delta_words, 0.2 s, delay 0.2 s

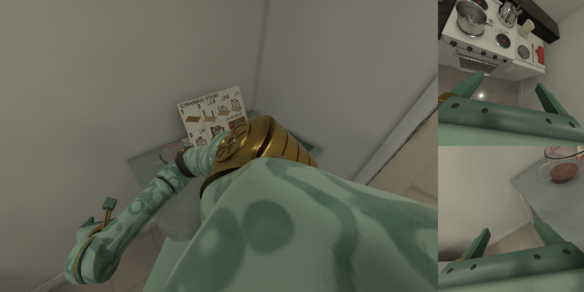R -329 515 260, -41 58 70, 91 22 36, 92. L -364 120 -466, -73 67 -11, -47 -37 80, 110. Base. Head -77 41. Camera 693, 0 66 76, 100 0 0

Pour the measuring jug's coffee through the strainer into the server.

R left 10 down 23 away 51 tipnear 12 cw 31 tipleft 11 L right 0 B500500500
